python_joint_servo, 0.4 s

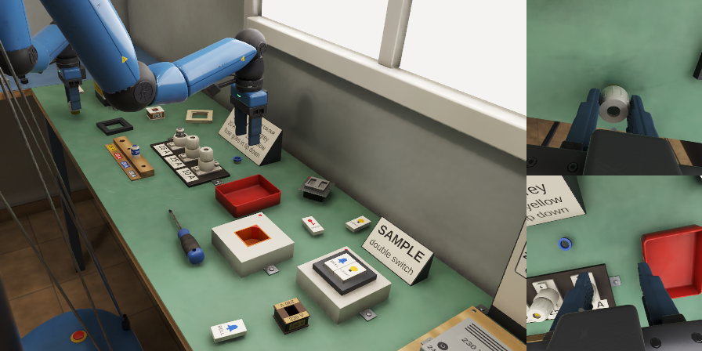R joints -15 18 82 0 -100 15, 534 -95 124, 0 0 -100, 0 -100 0, 53. L joints 59 -5 98 0 -92 -58, 247 491 48, 0 0 -100, 1 -100 0, 34. Torso joints 845. Base. Camera -29 -1013 635, 48 72 -50, 84 -54 4
right.servo_j([-0.260, 0.320, 1.431, 0.000, -1.746, 0.264])
right.gripper.move(0.053)
left.servo_j([1.027, -0.095, 1.710, 0.002, -1.613, -1.017])
left.gripper.move(0.034)
torso.move(0.845)
base.move(0.000, 0.000, 0.000)

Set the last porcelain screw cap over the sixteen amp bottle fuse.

right.servo_j([-0.260, 0.322, 1.429, 0.000, -1.746, 0.264])
left.servo_j([0.909, -0.127, 1.973, -0.001, -1.849, -0.408])
left.gripper.move(0.024)
